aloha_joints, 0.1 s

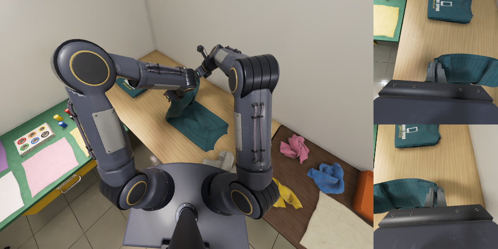R joints -30 54 -33 67 40 46 116, 669 -17 1025, 37 44 -82, 77 -64 0, 6. L joints -22 38 11 100 -66 69 -63, 506 118 1024, 37 44 -82, 77 -64 0, 4. Torso joints 548. Base. Head 3 60. Camera 40 3 1544, 49 3 -87, 5 -100 0
[-0.379, 0.656, 0.192, 1.744, -1.149, 1.201, -1.093, 0.04, -0.517, 0.945, -0.569, 1.167, 0.705, 0.797, 2.026, 0.06, 0.548, 0.000, 0.000, 0.000, 0.051, 1.052]

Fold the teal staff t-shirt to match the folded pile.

[-0.354, 0.655, 0.183, 1.727, -1.156, 1.187, -1.125, 0.01, -0.517, 0.979, -0.571, 1.112, 0.704, 0.811, 2.056, 0.07, 0.548, -0.007, -0.008, 0.000, 0.054, 1.052]
